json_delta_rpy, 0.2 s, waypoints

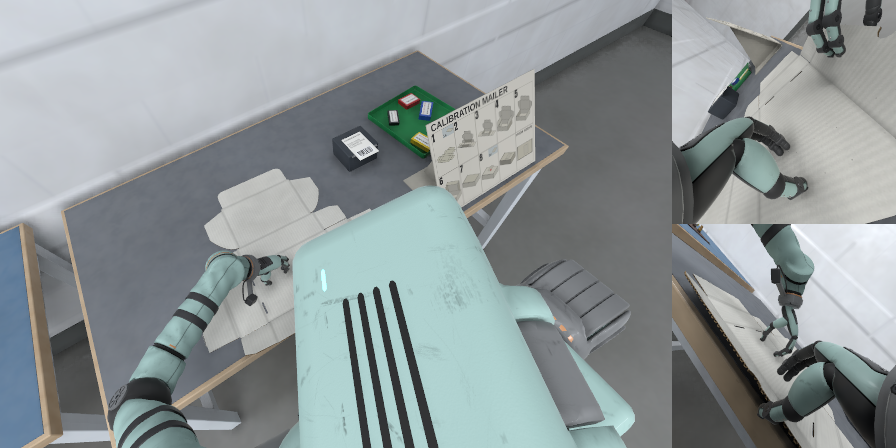R 327 -14 41, 39 15 -91, 85 31 42, 42, tips 14 9 105, 18 63 105, 4 64 105. L 475 69 15, 0 0 -100, -26 97 0, 41, tips 13 -12 104, 17 -65 105, 4 -66 105. Base. Camera 58 69 842, 49 -23 -84, -49 -87 -5

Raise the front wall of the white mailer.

{"right": {"position": {"x": 23.8, "y": -1.1, "z": 24.2}, "rotation": {"roll": -2.5, "pitch": 6.2, "yaw": -6.6}, "grip": 0.33, "thumb": {"thumb_x": -1.0, "thumb_y": 9.0, "thumb_z": -1.0}, "index": {"index_x": 0.0, "index_y": 0.1, "index_z": 0.0}, "middle": {"middle_x": 0.0, "middle_y": -0.5, "middle_z": 0.5}}, "left": {"position": {"x": -0.9, "y": 0.9, "z": -7.0}, "rotation": {"roll": 0.0, "pitch": 0.1, "yaw": -0.1}, "grip": 0.50, "thumb": {"thumb_x": 0.0, "thumb_y": -1.7, "thumb_z": 0.1}, "index": {"index_x": 0.2, "index_y": -1.3, "index_z": 0.1}, "middle": {"middle_x": 0.0, "middle_y": 0.1, "middle_z": 0.0}}, "base": {"forward": 0.1, "left": 0.0, "turn_left": 0.0}}
